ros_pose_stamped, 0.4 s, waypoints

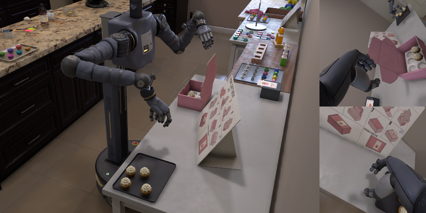R 404 -423 129, -14 4 -99, 99 10 -14, 50, tips 15 14 125, 24 80 125, 6 79 125, -10 41 66, -21 39 60. L 398 237 277, 47 -20 -86, -32 87 -38, 32, tips 15 -23 124, 21 -70 125, 4 -71 125, -12 -71 121, -28 -73 109. Base. Camera 928 -1557 964, -36 78 -52, 90 43 3
right_pose: {position: {x: 0.4042, y: -0.4227, z: 0.1294}, orientation: {x: -0.670, y: -0.738, z: 0.033, w: 0.065}}
right_gripper: {position: 0.0503}
right_thumb: {thumb_x: 0.0150, thumb_y: 0.0143, thumb_z: 0.1247}
right_index: {index_x: 0.0242, index_y: 0.0797, index_z: 0.1252}
right_middle: {middle_x: 0.0063, middle_y: 0.0795, middle_z: 0.1254}
right_ring: {ring_x: -0.0096, ring_y: 0.0405, ring_z: 0.0656}
right_little: {little_x: -0.0215, little_y: 0.0392, little_z: 0.0596}
left_pose: {position: {x: 0.3985, y: 0.2366, z: 0.2772}, orientation: {x: -0.203, y: 0.942, z: -0.154, w: 0.216}}
left_gripper: {position: 0.0321}
left_thumb: {thumb_x: 0.0150, thumb_y: -0.0233, thumb_z: 0.1240}
left_index: {index_x: 0.0214, index_y: -0.0701, index_z: 0.1251}
left_middle: {middle_x: 0.0036, middle_y: -0.0707, middle_z: 0.1251}
left_ring: {ring_x: -0.0122, ring_y: -0.0706, ring_z: 0.1213}
left_little: {little_x: -0.0280, little_y: -0.0727, little_z: 0.1092}
base: {forward: 0.0000, left: 0.0000, turn_left: 0.000}

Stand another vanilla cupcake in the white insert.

right_pose: {position: {x: 0.4089, y: -0.5756, z: 0.1193}, orientation: {x: -0.763, y: -0.644, z: -0.001, w: 0.054}}
right_gripper: {position: 0.0542}
right_thumb: {thumb_x: 0.0150, thumb_y: 0.0123, thumb_z: 0.1247}
right_index: {index_x: 0.0242, index_y: 0.0817, index_z: 0.1252}
right_middle: {middle_x: 0.0063, middle_y: 0.0815, middle_z: 0.1254}
right_ring: {ring_x: -0.0096, ring_y: 0.0406, ring_z: 0.0654}
right_little: {little_x: -0.0212, little_y: 0.0391, little_z: 0.0591}
left_pose: {position: {x: 0.3986, y: 0.2368, z: 0.2773}, orientation: {x: -0.203, y: 0.942, z: -0.154, w: 0.216}}
left_gripper: {position: 0.0323}
left_thumb: {thumb_x: 0.0144, thumb_y: -0.0233, thumb_z: 0.1240}
left_index: {index_x: 0.0213, index_y: -0.0703, index_z: 0.1254}
left_middle: {middle_x: 0.0037, middle_y: -0.0705, middle_z: 0.1251}
left_ring: {ring_x: -0.0122, ring_y: -0.0707, ring_z: 0.1212}
left_little: {little_x: -0.0279, little_y: -0.0729, little_z: 0.1093}
base: {forward: 0.0001, left: 0.0000, turn_left: -0.001}
